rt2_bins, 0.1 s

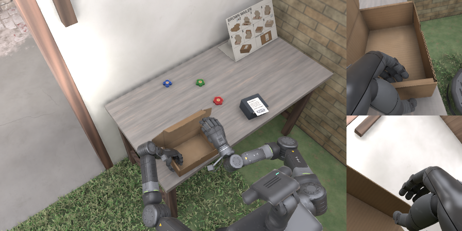R 556 -60 1050, 95 4 -31, 31 2 95, 30, tips 15 24 124, 21 69 126, 4 70 126, -12 70 122, -28 72 109. L 535 100 813, -46 -7 -89, -28 96 7, 40, tips 15 -19 124, 21 -74 125, 4 -74 126, -12 -75 121, -28 -77 109. Base. Camera -31 385 2153, 52 -26 -81, -48 -87 -3

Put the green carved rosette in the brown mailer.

0 128 128 128 128 128 128 174 128 128 128 128 128 128 128 128 128 128 128 128 128 128 128 128 128 128 128 128 128 149 128 128 128 128 128 128 128 128 128 128 128 128 128 128 128 128 128 128
